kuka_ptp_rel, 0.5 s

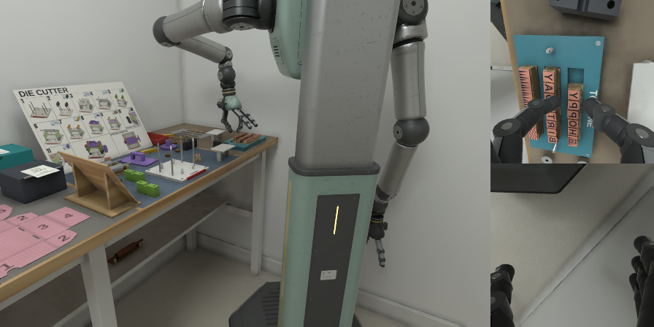R joints -17 10 -2 46 -6 -28 2, 150 -333 434, 1 -5 -100, 99 11 0, 126, tips 0 -75 145, 23 74 147, 0 74 147, -23 74 147. L joints 79 47 -98 101 -73 -1 13, 464 221 891, -12 -13 -98, 63 76 -18, 24, tips 0 21 145, 23 -100 131, 0 -20 147, -23 -102 130. Torso joints 815. Base. Camera -861 334 1207, 93 -12 -34, -12 -99 2

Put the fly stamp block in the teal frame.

L: PTP_REL {A1 9.31, A2 8.42, A3 -13.05, A4 10.55, A5 0.69, A6 -2.92, A7 -41.63}
L: GRIP(24.2)
L: SET_index({index_x 0.0, index_y -1.1, index_z -0.7})
L: SET_ring({ring_x 0.0, ring_y -1.4, ring_z -1.5})
